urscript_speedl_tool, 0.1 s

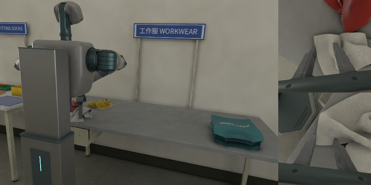R -438 533 1426, 0 100 0, -20 0 98, 44. L -588 533 1539, 1 100 0, 87 -1 49, 45. Base. Camera 1375, 1 22 98, 100 -5 0

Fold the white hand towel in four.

speedl(in_tool([-0.006, 0.011, 0.033, 0.00, 0.00, 0.00]), a=5) # right
rq_move(167) # right
speedl(in_tool([0.000, 0.000, 0.029, 0.00, 0.00, 0.00]), a=5) # left
rq_move(166) # left
set_base([0.000, 0.000, 0.00])
